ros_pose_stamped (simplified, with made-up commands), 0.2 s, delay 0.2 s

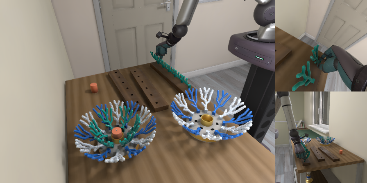R 371 -375 47, 23 1 -97, 4 -100 0, 0, tips 15 37 124, 16 59 126, 6 44 74, -10 40 65, -21 39 59. Base. Camera 810 531 508, -25 -78 -57, -94 34 -6
pose: {position: {x: 0.3706, y: -0.3751, z: 0.0468}, orientation: {x: -0.993, y: -0.022, z: -0.114, w: 0.004}}
gripper: {position: 0.0000}
thumb: {thumb_x: 0.0154, thumb_y: 0.0365, thumb_z: 0.1244}
index: {index_x: 0.0159, index_y: 0.0585, index_z: 0.1256}
middle: {middle_x: 0.0062, middle_y: 0.0438, middle_z: 0.0736}
ring: {ring_x: -0.0097, ring_y: 0.0400, ring_z: 0.0651}
little: {little_x: -0.0211, little_y: 0.0392, little_z: 0.0586}
base: {forward: 0.0000, left: 0.0000, turn_left: 0.000}

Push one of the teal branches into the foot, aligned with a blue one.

pose: {position: {x: 0.3709, y: -0.3746, z: 0.0534}, orientation: {x: -0.993, y: -0.022, z: -0.113, w: 0.004}}
thumb: {thumb_x: 0.0165, thumb_y: 0.0509, thumb_z: 0.1201}
index: {index_x: 0.0182, index_y: 0.0431, index_z: 0.1204}
middle: {middle_x: 0.0062, middle_y: 0.0438, middle_z: 0.0693}
ring: {ring_x: -0.0097, ring_y: 0.0399, ring_z: 0.0608}
little: {little_x: -0.0200, little_y: 0.0403, little_z: 0.0549}
base: {forward: -0.0002, left: 0.0000, turn_left: 0.000}
